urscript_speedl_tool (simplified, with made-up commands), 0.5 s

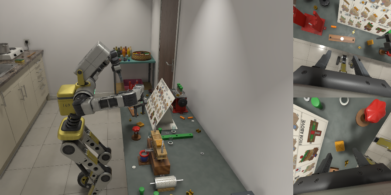R -39 798 1380, 1 100 -3, -72 -1 -69, 66. L -198 602 1620, 27 96 6, 21 0 -98, 66. Base. Camera 911, 1 43 90, 100 -2 0

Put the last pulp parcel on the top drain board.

right: speedl(in_tool([-0.012, -0.017, 0.075, 0.00, -0.05, 0.15]), a=5)
right: rq_move(103)
left: speedl(in_tool([-0.014, -0.055, -0.047, -0.03, 0.05, 0.08]), a=5)
left: rq_move(101)
set_base([0.000, 0.000, 0.000])
